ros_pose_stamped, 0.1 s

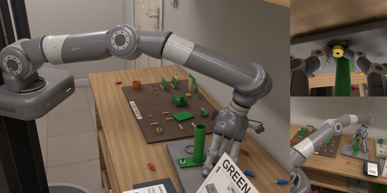R 746 23 61, -29 -3 -96, 21 -98 -3, 19, tips 0 -24 175, 30 109 170, 0 18 177, -30 106 172. Camera 818 -793 675, -31 83 -46, 94 35 0
pose: {position: {x: 0.7458, y: 0.0235, z: 0.0612}, orientation: {x: 0.983, y: 0.109, z: -0.148, w: 0.001}}
gripper: {position: 0.0187}
thumb: {thumb_x: 0.0000, thumb_y: -0.0237, thumb_z: 0.1750}
index: {index_x: 0.0303, index_y: 0.1086, index_z: 0.1696}
middle: {middle_x: 0.0000, middle_y: 0.0183, middle_z: 0.1766}
ring: {ring_x: -0.0303, ring_y: 0.1059, ring_z: 0.1716}

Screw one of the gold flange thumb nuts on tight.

pose: {position: {x: 0.7448, y: 0.0224, z: 0.0612}, orientation: {x: 0.983, y: -0.104, z: -0.145, w: -0.035}}
gripper: {position: 0.0054}
thumb: {thumb_x: 0.0000, thumb_y: -0.0236, thumb_z: 0.1745}
index: {index_x: 0.0303, index_y: 0.1097, index_z: 0.1685}
middle: {middle_x: 0.0000, middle_y: 0.0180, middle_z: 0.1761}
ring: {ring_x: -0.0303, ring_y: 0.1049, ring_z: 0.1717}
